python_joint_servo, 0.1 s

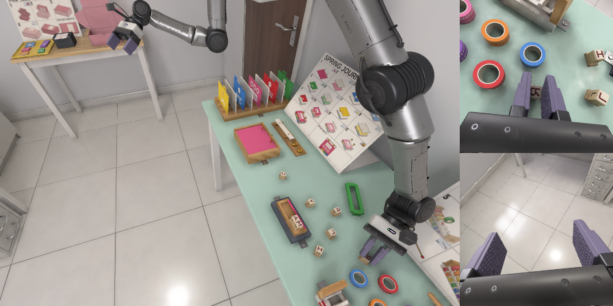R joints -6 1 23 121 48 -74 135, 446 -296 1081, 76 42 -50, 48 -88 -1, 94. L joints -9 56 -98 30 -86 -61 33, 71 729 815, 76 20 -62, 26 -97 0, 17. Torso joints 572. Base. Camera 487 732 1431, -32 -61 -73, -88 47 -1
right.servo_j([-0.105, 0.021, 0.405, 2.108, 0.833, -1.283, 2.348])
right.gripper.move(0.094)
left.servo_j([-0.149, 0.969, -1.710, 0.525, -1.494, -1.071, 0.571])
left.gripper.move(0.017)
torso.move(0.572)
base.move(0.000, 0.000, 0.000)

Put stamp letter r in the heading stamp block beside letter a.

right.servo_j([-0.105, 0.020, 0.404, 2.108, 0.832, -1.282, 2.347])
left.servo_j([-0.148, 1.010, -1.703, 0.596, -1.485, -1.074, 0.535])
left.gripper.move(0.000)
